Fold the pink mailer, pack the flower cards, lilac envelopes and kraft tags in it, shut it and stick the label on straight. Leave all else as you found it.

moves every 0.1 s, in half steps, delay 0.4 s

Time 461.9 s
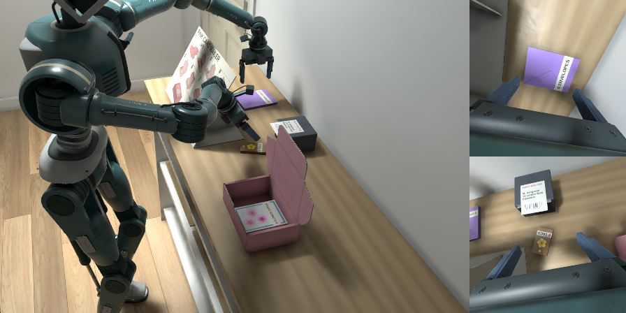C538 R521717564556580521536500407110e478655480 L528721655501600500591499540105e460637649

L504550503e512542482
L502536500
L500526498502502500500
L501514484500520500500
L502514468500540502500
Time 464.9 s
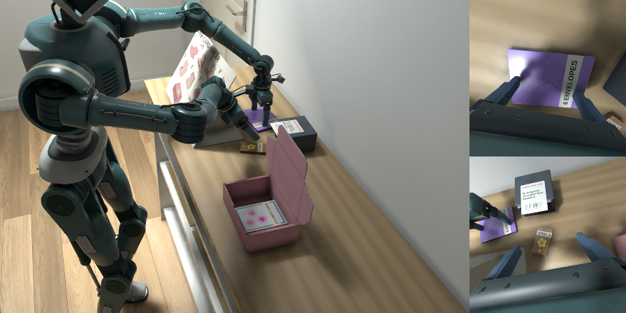C538 R521717564556580521536500407110e478655480 L532742621500600501533501405105e469651638

L496514497498502502500e510480480
Le510482480
Re500500500 L496514499e507492485
hold
hold
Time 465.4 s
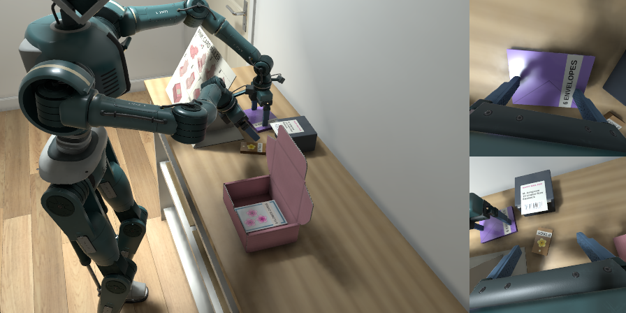C538 R521717564557580521536500407110e478655480 L532742621500600501532501405105e472645633

hold
L490514490498504502500
L486512481498508502500
L483512474498510502500e494502509
L482512476498510502500e493508513
L480512476498508502500e496504507
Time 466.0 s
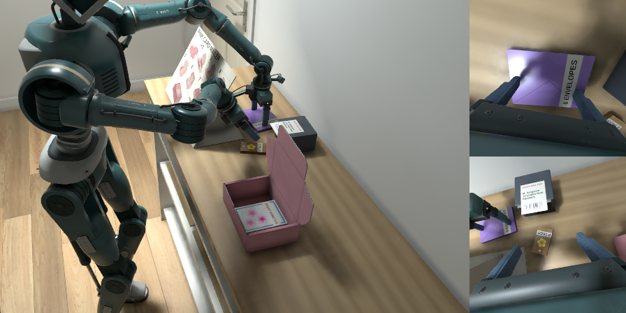C538 R521717564556580521536500407110e478655480 L532742621500600501532501405105e473642631

L480512476498508502500e499506506
L481512474498510502500e496506507
L482512478498510502500e497504505
L486512487e500504502
R504506503500500500497 L491508494e497504505
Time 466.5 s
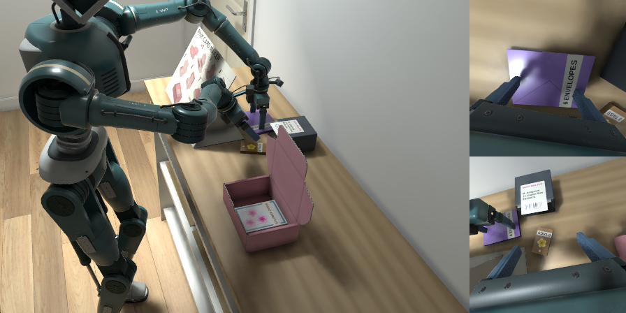C538 R521717564556580521536500407110e478655480 L529742615500600501524501403105e472642632

R518524510 L493486503e490502520
R535544517 L494464517498498502497e478498538
R540552522 L489462553498492500500e459502563
R540554526 L475478583498488500500e448516575
R538550532500500500500 L470490600500484500500e440522576
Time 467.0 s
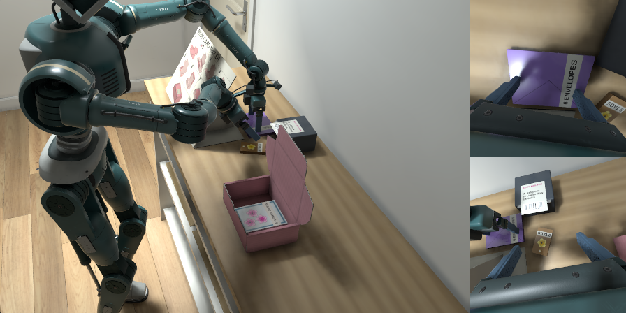C538 R522718564556580522536500407107e478657481 L527742611500600501519501402105e471641634

R532546535 L469492602500484500500
R518528524 L470492600500484500500
L472494590500486500500
R502500498 L481496555500492500497
L494498519
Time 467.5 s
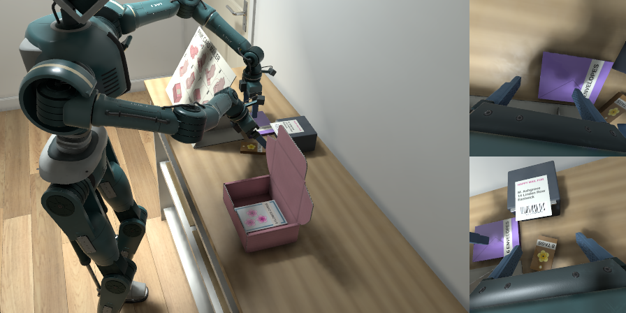C538 R532732571556580521536500407107e475665494 L522735630500600500529500404102e457644652

hold
hold
hold
hold
R507522507 L508522502502500500500
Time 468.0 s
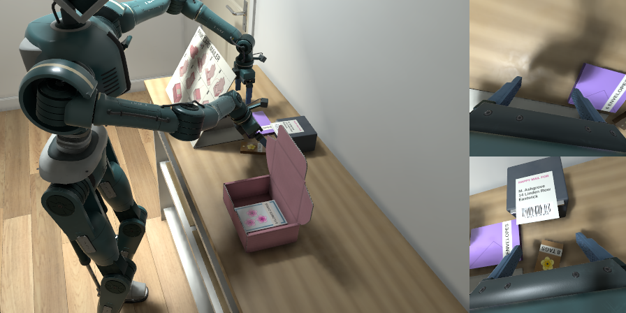C538 R534734573556580521536500407107e475666496 L517734646500600499536499407099e451644658

R512542513500502500500 L516544503
R514548513 L516548503500502502500
R514536511 L512538500500502500500
R508524512 L507526495
R503514515 L504516491
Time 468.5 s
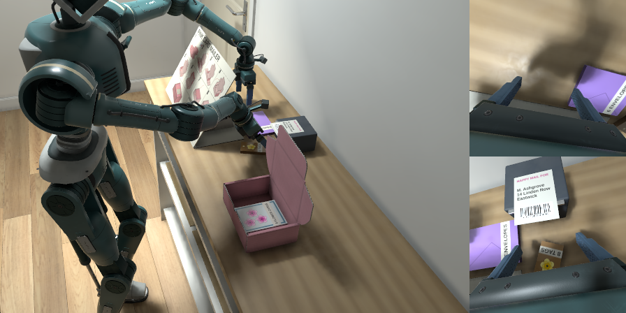C538 R535738575556580521535500406107e473668500 L518739646500600500536500407099e454647655

R499506516 L505508487
R496504518 L507504485
R495504513502500502500
R496504511 L504502493
hold
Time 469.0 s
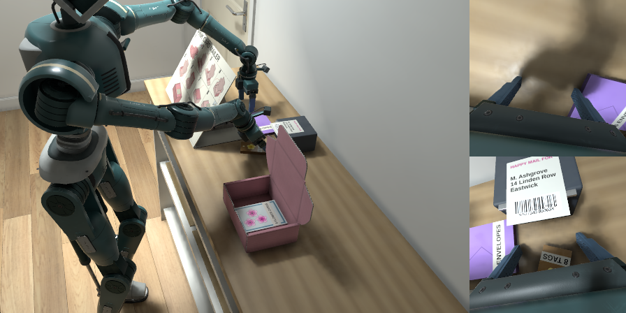C538 R537744578557580520535499406108e469672507 L520745644500600500535500406099e457651652

hold
R498486512 L504484493
R500466512 L507466493
R502446511 L509446494
R500436510 L510436492
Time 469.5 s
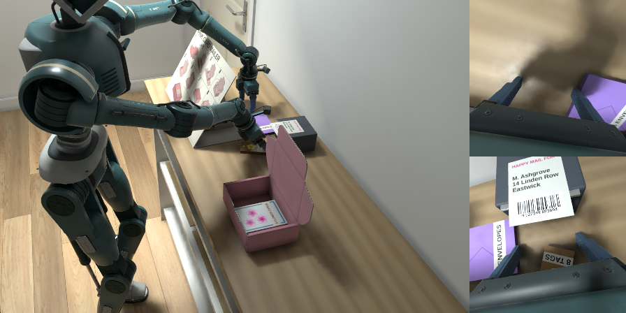C538 R537744578557580519534499406106e469672508 L520745644500600501536501407098e457651652

R502430511 L512430492498502500500
R504430509 L512430492
R505430505 L513430486
R506430499 L514432480
R508432491 L517434475
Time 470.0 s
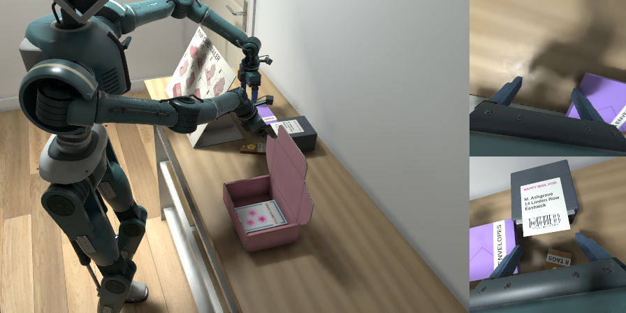C538 R539731579556580519534499406106e473665505 L522732644499600501535502407098e455645654

R509440487 L518438471
R505460495 L513460476
L505484487498502500500
hold
L504498493
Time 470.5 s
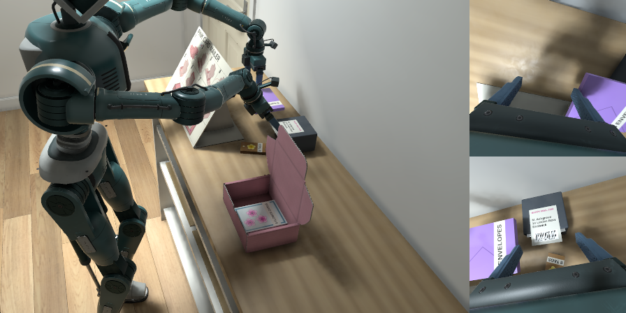C538 R542714575556580519534499406106e476655499 L526715641499600501535502406098e455638654

hold
R495492505 L502492488
R498464491 L505464475
R499432475 L509432457
R499416465504500499500 L509416447e505460487
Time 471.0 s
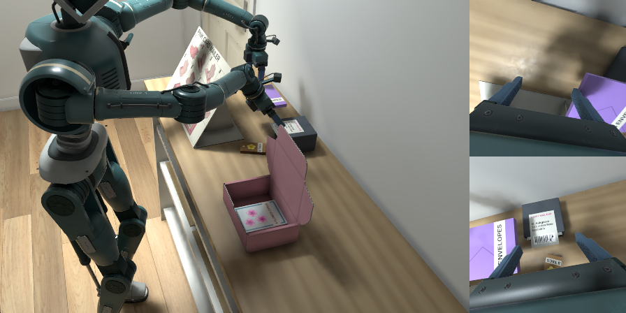C538 R542712575556580519533499406106e477654499 L526713640499600502535502406098e456638653

R497414463 L505414446
R495410464 L502412447498504500500
R493408464 L500410447
R488408461 L497408442
R484410456 L492408439
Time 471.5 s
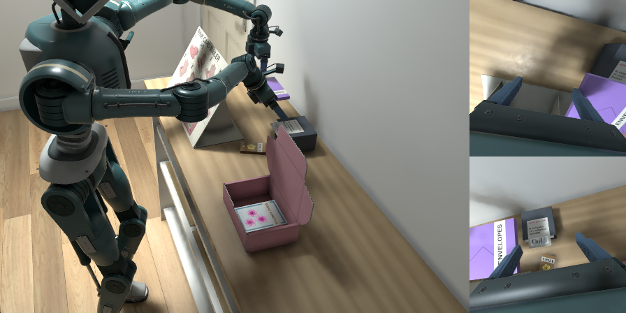C538 R543696566557580519532499405106e479645488 L528697632499600502535502406098e456631651

R476418446502500500500 L484418429496502499500
R468432438 L475434420e500460482
R459454429e482482417 L465454411
R453472421e477496410 L458472406498502500503
R447486420 L454486403
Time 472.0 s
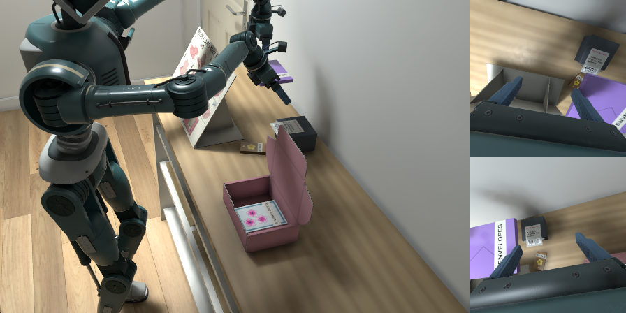C538 R541674552557580519532499405106e478633474 L526675618499600502534502406097e457621647

R447496420 L452494403
R445498419 L450498402
R445498419 L450498402
R447500418 L450498402
R452506417500498500500 L455502401e519480457
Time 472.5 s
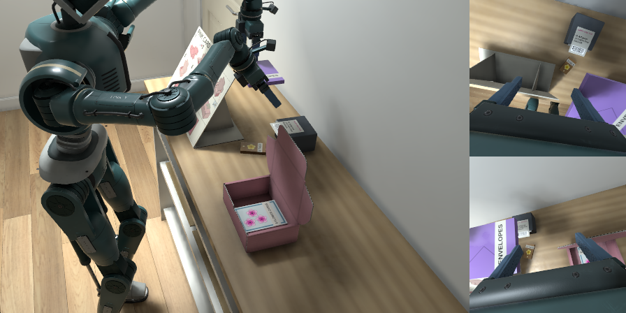C538 R529667530557580518531500405105e471631449 L515668595500600502534502406098e458615643

R460514414 L463512399e525482448
R468522414 L474522399496502501500e531490439
R483534415 L486532399
R496544418502500500500 L499542402496502499500
R508552422 L513550407
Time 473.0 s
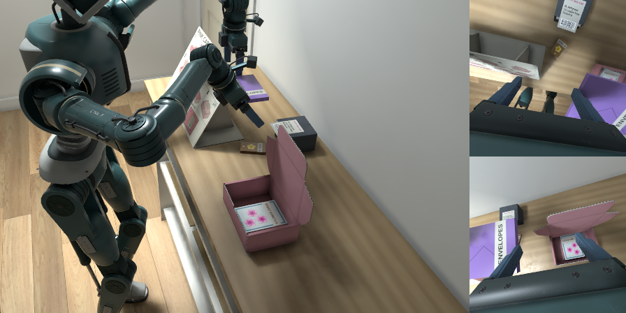C538 R517668505557580518531499405105e455634427 L503670571500600502533502406098e463610633

R515556427 L522556413
R521560429 L525560415
R524562431 L527560416e529534418
R526562432 L529562418e523538417
R525564436 L528564420e519544418
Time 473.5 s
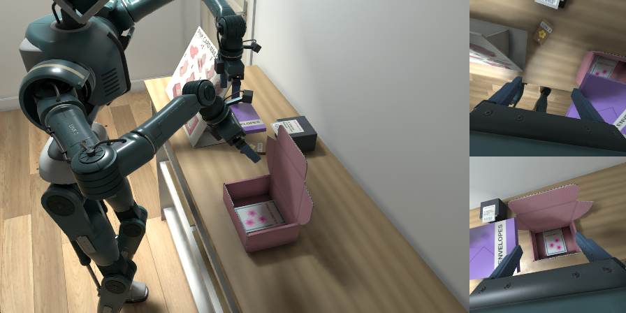C538 R517680482557580518531499405105e439642414 L504682548499600502533502406098e473614614

R526570444 L529570428
R524574454 L529574438
R523580468 L528580453
R525582478e520518510 L526582462
R525586487502500500500e526518513 L526584473
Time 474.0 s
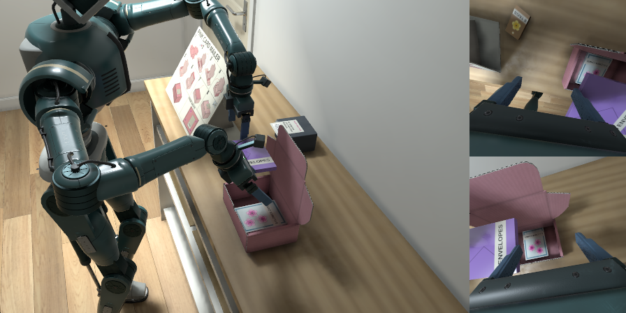C538 R525698462557580518531499405106e431647410 L511700528499600502533502405099e479626592

R522580492 L525580477
R512550500 L515550485
R503516507
L501498494
hold
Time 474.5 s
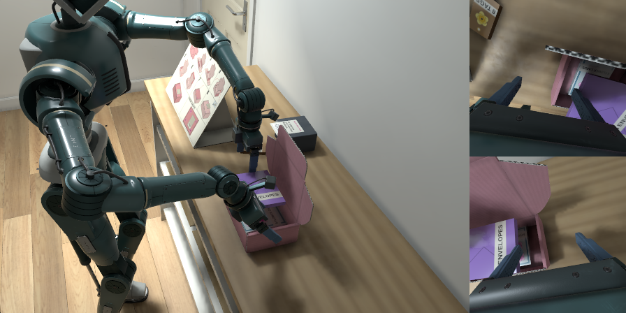C538 R532720455557580518531500405106e436653413 L518722521499600501532502405099e479643579

R498500508
R498504508 L502502492
R498528508 L499526494
R498554508 L499552496
R500566508 L501566496
